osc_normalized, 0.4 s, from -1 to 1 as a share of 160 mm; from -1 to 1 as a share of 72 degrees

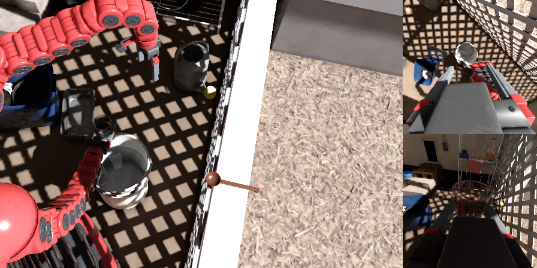R 493 277 675, 64 73 -24, 75 -66 0, 62. L 654 170 1094, 0 0 -100, 0 -100 0, 80. Camera 284 -531 2230, 30 32 -90, 83 -56 8

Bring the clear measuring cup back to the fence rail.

[0.001, -0.002, -0.242, 0.000, 0.000, 0.000, -0.46, 0.001, -0.001, -0.241, 0.000, 0.000, 0.000, -1.00]
